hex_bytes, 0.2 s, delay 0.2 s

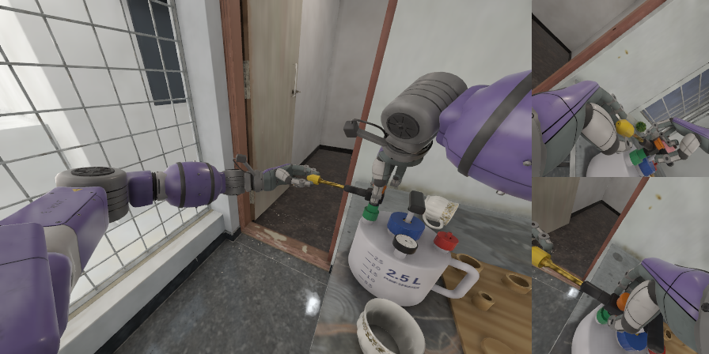R 254 229 350, 0 100 0, 57 0 82, 35, tips 15 22 124, 24 73 125, 6 72 125, -10 40 66. L 125 240 436, 84 -2 -55, -55 0 -84, 31, tips 15 -24 125, 24 -70 125, 6 -70 125, -10 -40 66. Base. Head 40 28. Camera 448, 0 47 88, 100 0 0

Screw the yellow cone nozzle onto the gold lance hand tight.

800800800800800800A0D80080080080080080080080080080080080080C7EE8107E97F56AAADA800800800800800800800800800800800800800800800800800
